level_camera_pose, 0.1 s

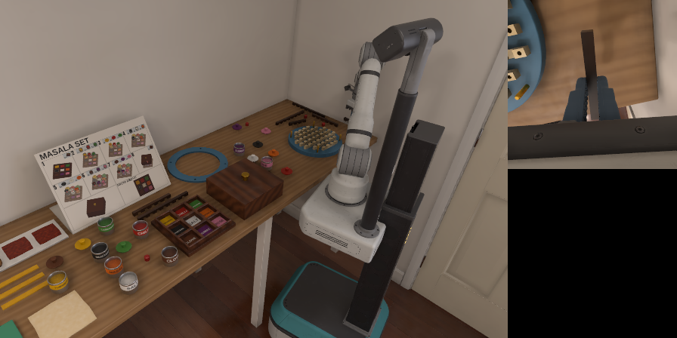R 549 905 1728, -1 100 1, 81 0 59, 11. Base. Camera 1859, 3 58 81, 100 -5 0
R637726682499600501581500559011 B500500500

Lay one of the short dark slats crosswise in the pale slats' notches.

R622722679499600500578500563000
